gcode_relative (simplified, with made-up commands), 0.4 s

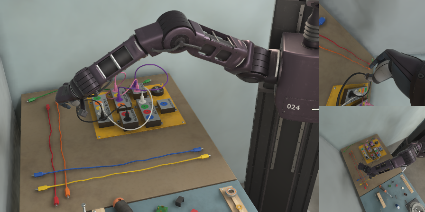R 248 -690 156, -54 -4 -84, 2 -100 3, 9, tips 12 24 105, 13 55 105, 5 37 62, -8 34 56, -18 33 50. Base. Camera 1180 -175 829, -81 -21 -55, -24 97 -1

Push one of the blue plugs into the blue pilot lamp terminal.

G91 G1 X18.0 Y-6.5 Z-3.9 A-0.7 B8.3 C13.0 S9.3
